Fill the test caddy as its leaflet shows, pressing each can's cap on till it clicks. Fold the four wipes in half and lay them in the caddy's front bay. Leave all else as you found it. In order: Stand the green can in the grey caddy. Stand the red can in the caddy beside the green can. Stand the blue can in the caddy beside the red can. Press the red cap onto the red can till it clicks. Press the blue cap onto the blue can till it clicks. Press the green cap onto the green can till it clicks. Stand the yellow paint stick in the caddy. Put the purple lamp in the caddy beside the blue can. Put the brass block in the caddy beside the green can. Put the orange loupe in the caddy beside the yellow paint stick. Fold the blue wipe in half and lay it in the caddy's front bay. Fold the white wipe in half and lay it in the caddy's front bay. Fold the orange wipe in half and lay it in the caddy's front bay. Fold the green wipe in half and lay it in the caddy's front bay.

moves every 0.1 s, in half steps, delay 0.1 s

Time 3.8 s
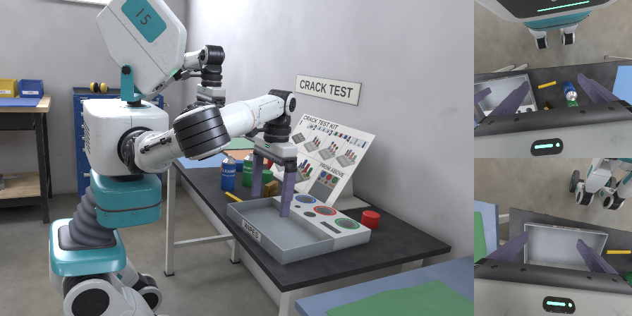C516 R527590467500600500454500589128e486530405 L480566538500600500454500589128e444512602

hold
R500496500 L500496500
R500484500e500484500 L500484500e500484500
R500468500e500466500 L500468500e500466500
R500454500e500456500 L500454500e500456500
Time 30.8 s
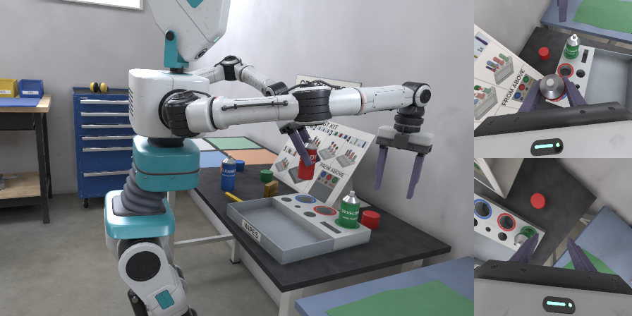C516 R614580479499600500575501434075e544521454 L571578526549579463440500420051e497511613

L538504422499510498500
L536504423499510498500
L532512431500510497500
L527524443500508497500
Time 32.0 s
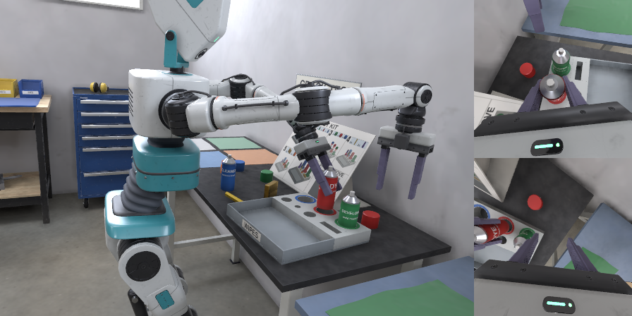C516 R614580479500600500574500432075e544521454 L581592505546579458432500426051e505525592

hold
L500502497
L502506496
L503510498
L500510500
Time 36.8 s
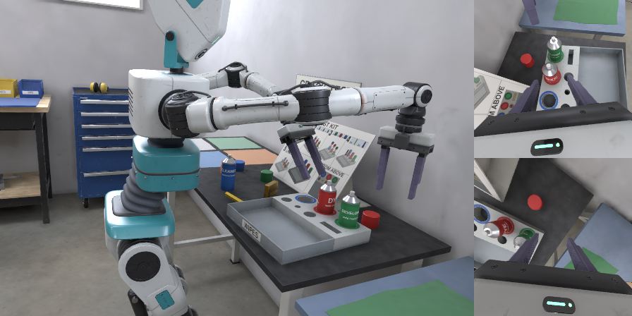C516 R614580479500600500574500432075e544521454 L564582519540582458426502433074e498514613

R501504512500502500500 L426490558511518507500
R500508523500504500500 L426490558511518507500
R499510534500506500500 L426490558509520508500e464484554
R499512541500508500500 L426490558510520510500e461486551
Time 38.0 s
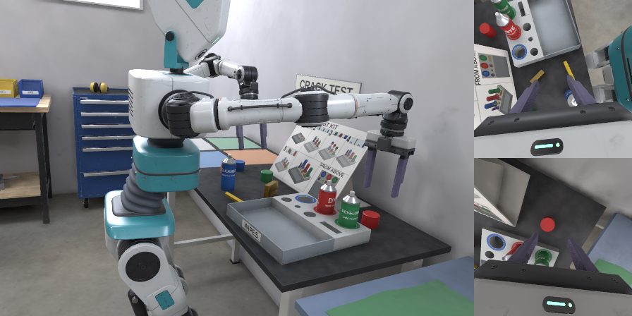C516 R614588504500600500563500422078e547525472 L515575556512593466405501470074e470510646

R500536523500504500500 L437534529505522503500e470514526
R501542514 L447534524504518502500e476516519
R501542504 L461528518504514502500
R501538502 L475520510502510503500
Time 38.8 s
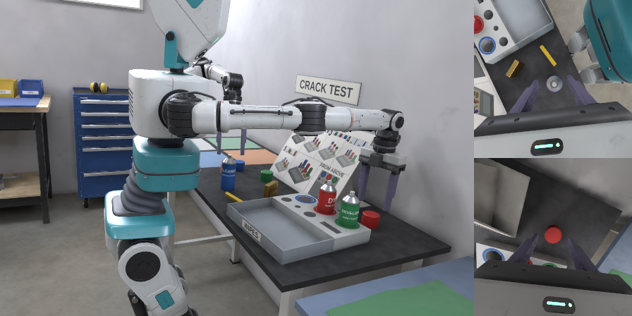C516 R614602509500600500561500421078e548532474 L500584564504595469401499487074e464514652

R500500500
hold
R501502502 L500502500
R501510502 L499512498
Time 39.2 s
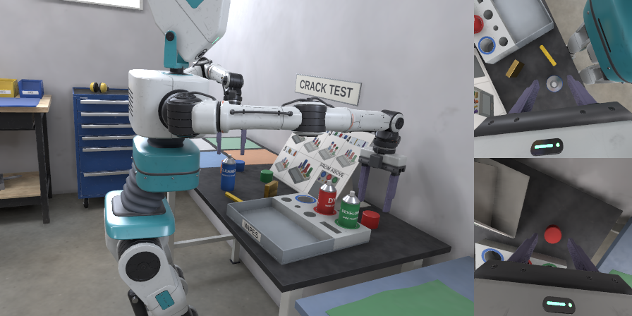C516 R614602509500600500561500421078e548532474 L500584564503595469401499487074e464514652

R500518500 L499526498
R500526500 L500538500
R500532500 L500548500502500499500
R501536502 L500554497
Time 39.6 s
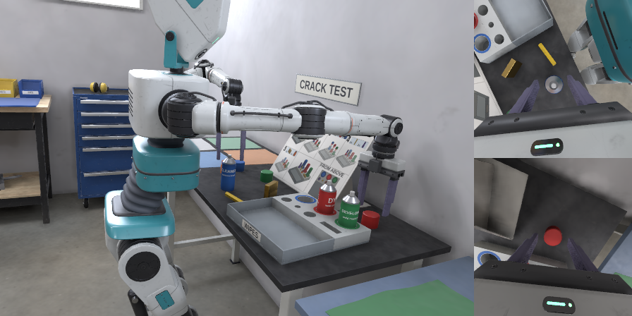C516 R614607509500600500561500421078e548534475 L500592564504595470401500487074e466518651

R503536500 L500554497
R500534500 L499548498e510520500
R500530500 L499540498e509514498
R501520502 L500530500e504512502
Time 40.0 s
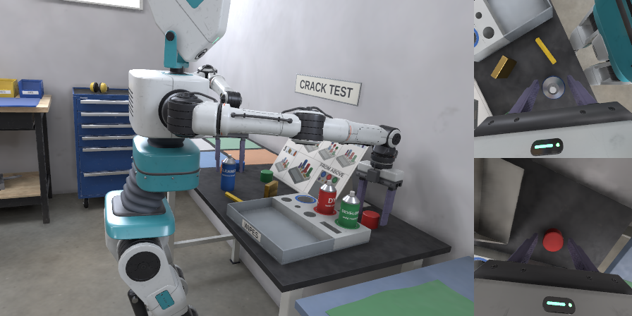C516 R614615509500600500561500421078e548538476 L500603563504595470401500487074e469522651

R501514502500502500500 L500520500e503508500
L500510500
hold
L500500500
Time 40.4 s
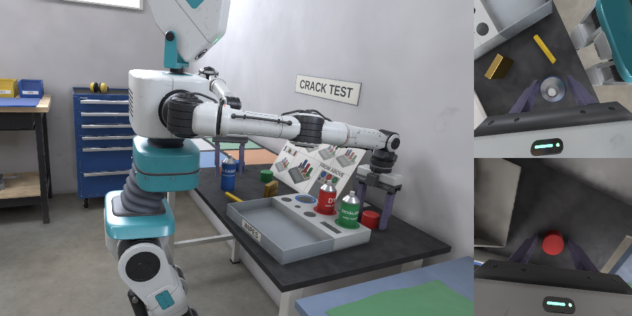C516 R615617509500600500560500420078e547539477 L500606563504595470401500487074e469523651

hold
R500500500500500500493 L500500500499500498493
hold
hold
hold
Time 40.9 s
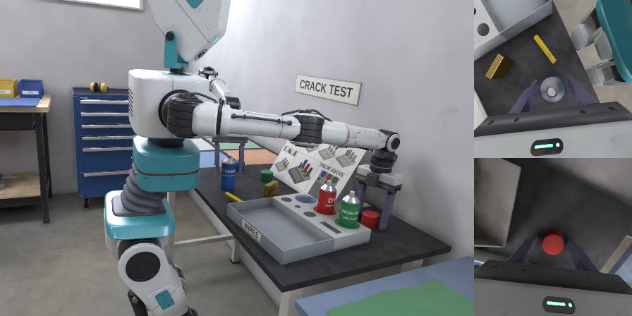C516 R615617509500600500560500420078e547539477 L500606563505595469401501487074e469524651

R500500500500500500493
L500500500500500500493
R500500500500500500493
L500500500500500500493
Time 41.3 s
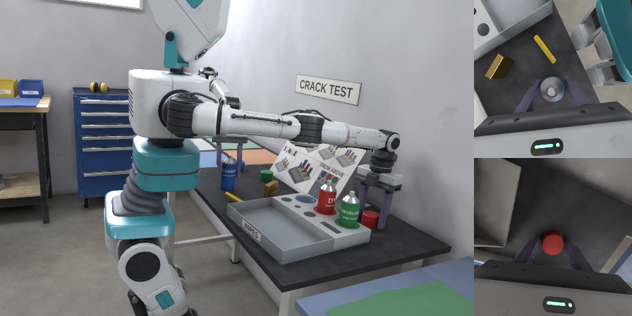C516 R615617509500600500560500420058e547539477 L500606563505595469401501487060e469524651

R500500500500500500493
L500500500500500500493
R500500500500500500493
hold
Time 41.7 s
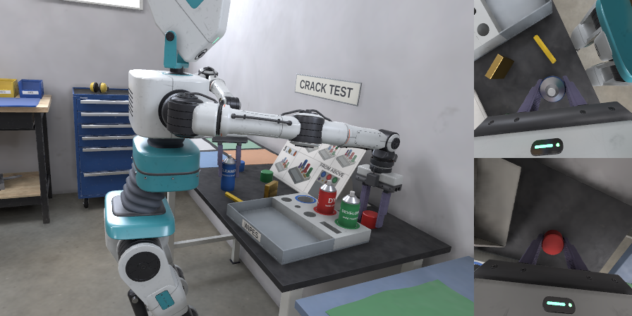C516 R615617509500600500560500420050e547539477 L500606563504595469401501487052e469524651

hold
R500500500500500500493 L500500500500500500493
L500500500500500500504
hold
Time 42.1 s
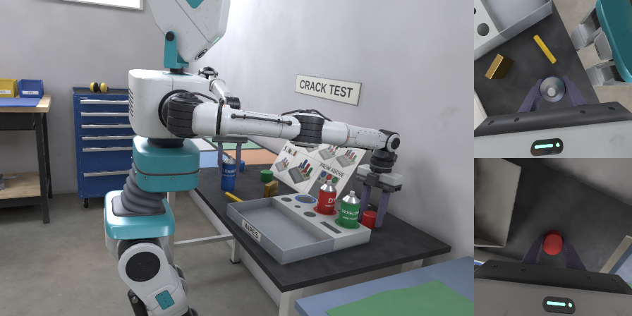C516 R615617509500600500560500420045e547539477 L500606563504595469401500487051e469524651

hold
R500500500500500500493
R500500500500500500504
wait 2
L500482500
L500464500
L501444502
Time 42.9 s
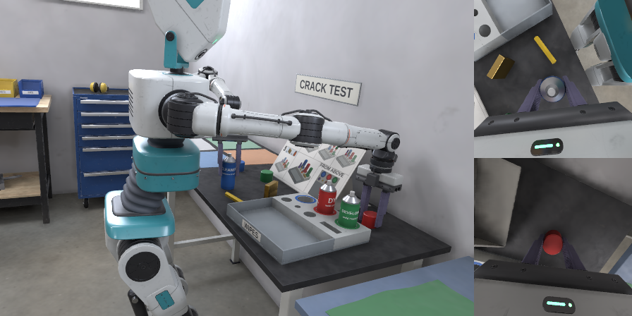C516 R615617509500600500560500420045e547539477 L500602563504595469401500487051e468522651

L503430500
L508426497
L517432492500496500500e502462486
L532446482500492500500
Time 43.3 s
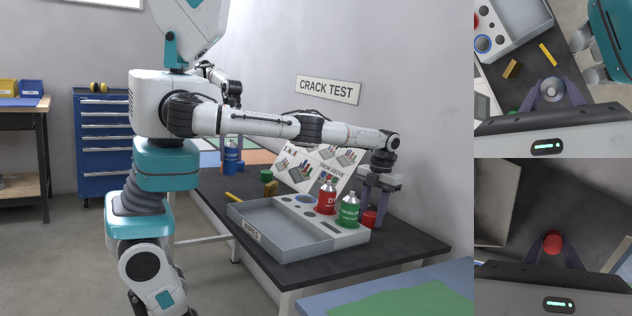C516 R615617509500600500560500420045e547539477 L502587562505595470401501486051e466515650

L546462474500488500500
L561480467500484500500
L572492462500482500500
L576498458500480500500
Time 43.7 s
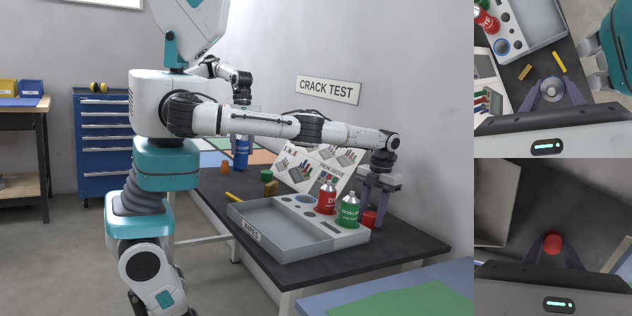C516 R615617509500600500560500420045e547539477 L514581555507595471403500475051e476510642

L579498458499478498500
L581498457499480498500e545490447
L579500458499480498500
L579500458500478497500
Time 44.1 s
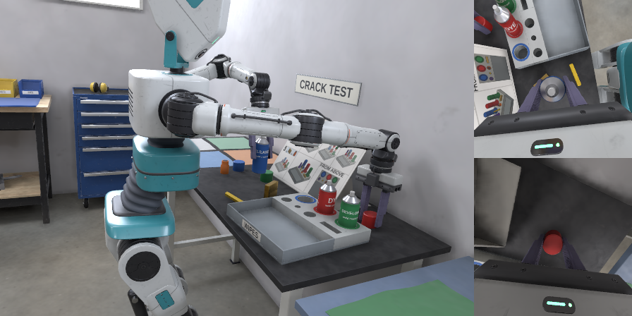C516 R615617509500600500560500420045e547539477 L532581546511595472408499460051e487509630

L580500460500478497500
L580498460500480497500
L579498458499480498500
L579498458499480498500
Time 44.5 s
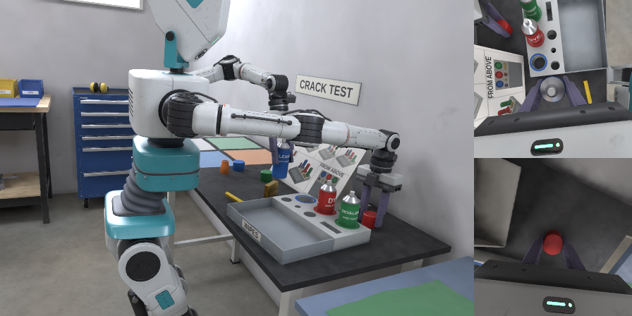C516 R615617509500600500560500420045e547539477 L549581537516595474416499446051e496510615

L579500458500480497500
L574506462500480497500
L565514466499482498500
L544532481499488498500
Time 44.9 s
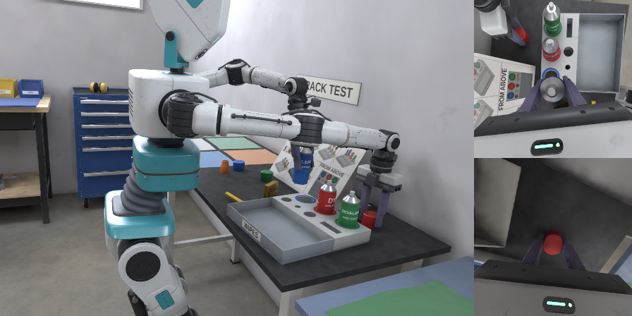C516 R615617509500600500560500420045e547539477 L565583528519595477424499435051e502514599

L522546493
L507544499500498497500
L501532502
L498516501
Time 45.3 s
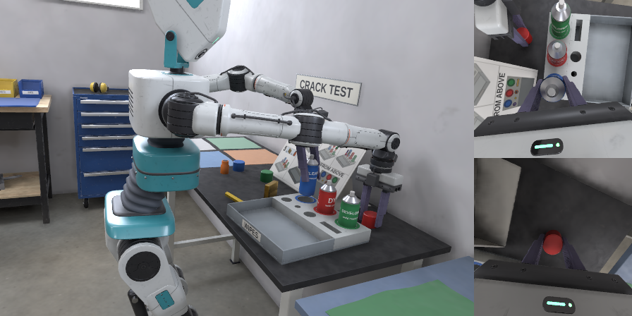C516 R615617509500600500560500420045e547539477 L568592527521595477426500433051e503519597

L500504500
hold
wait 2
L500502500
L502506499
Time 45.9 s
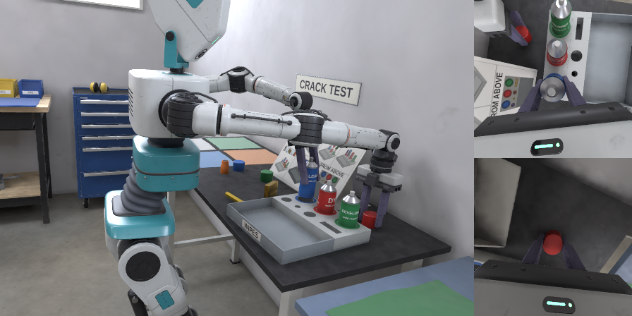C516 R615617509500600500560500420045e547539477 L568593527521595477426500433051e503519597

L502510499
L500510500
L498510501
L498510501
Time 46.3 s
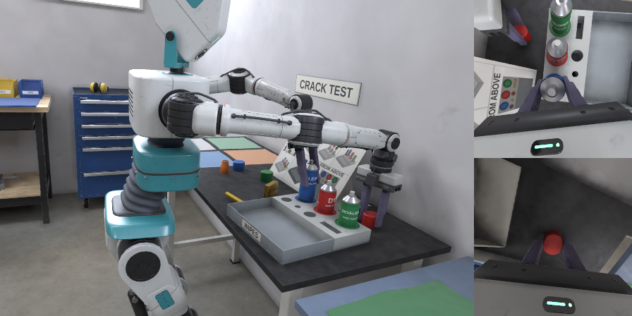C516 R615617509500600500560500420045e547539477 L568595527521595477426500433051e504520597

L500510500
L500510500
L500510500
L499510498
